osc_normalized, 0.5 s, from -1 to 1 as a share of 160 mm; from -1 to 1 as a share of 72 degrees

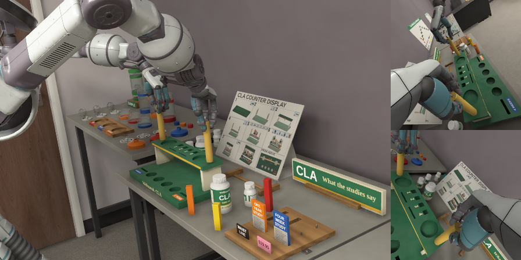R 702 -97 270, 0 0 -100, 71 71 0, 13, tips 21 39 152, 35 74 154, 9 72 154. L 606 262 269, 0 0 -100, -42 91 0, 13, tips 22 -41 153, 34 -74 154, 8 -75 154. Base. Camera 269 -1640 744, 24 93 -29, 96 -28 -10

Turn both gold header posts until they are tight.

[-0.001, 0.004, 0.007, -0.004, -0.001, -0.267, 1.00, 0.000, 0.000, 0.000, 0.000, 0.000, 0.000, 0.000, 0.000, 0.000, -0.002, 0.001, 0.000, 0.003, 0.003, -0.268, 1.00, 0.000, 0.000, 0.000, 0.000, 0.000, 0.000, 0.000, 0.000, 0.000, 0.000, 0.000, 0.000]
